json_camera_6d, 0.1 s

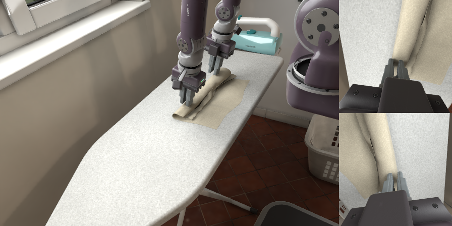R 163 -158 1020, -8 74 66, -80 -44 40, 12. L 56 -42 918, -2 69 73, 81 43 -39, 12. Base. Camera 1445, -12 -79 -60
{"right": {"position": [0.163, -0.158, 1.020], "rotation": [-0.588, 0.503, -0.633, -0.805, -0.441, 0.396], "gripper": 0.012}, "left": {"position": [0.056, -0.042, 0.918], "rotation": [0.584, -0.582, 0.566, 0.812, 0.434, -0.391], "gripper": 0.012}, "base": [0.000, 0.000, 0.000]}

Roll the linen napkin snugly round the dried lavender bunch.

{"right": {"position": [0.173, -0.151, 1.017], "rotation": [-0.588, 0.504, -0.633, -0.805, -0.443, 0.395], "gripper": 0.012}, "left": {"position": [0.067, -0.037, 0.912], "rotation": [0.584, -0.582, 0.566, 0.812, 0.433, -0.392], "gripper": 0.012}, "base": [0.000, 0.000, 0.000]}
